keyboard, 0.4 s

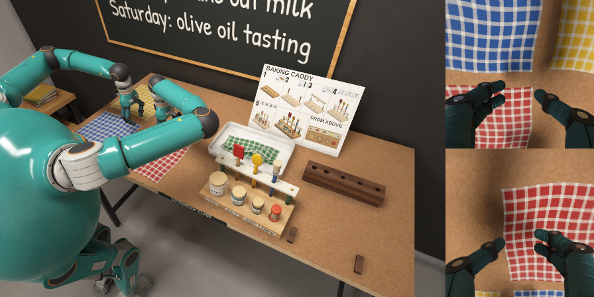R -231 748 845, 2 100 5, -47 5 -88, 42, tips 0 -30 146, 12 29 147, -12 29 146. L -395 749 935, 3 100 5, 48 -6 88, 42, tips 0 30 145, 12 -29 147, -12 -29 146. Base. Camera 828, 0 71 70, 100 0 0

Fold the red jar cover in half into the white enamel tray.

R> d5 f6 s52 k2 j1 L> a1 f7 s48 k2 j1 x1
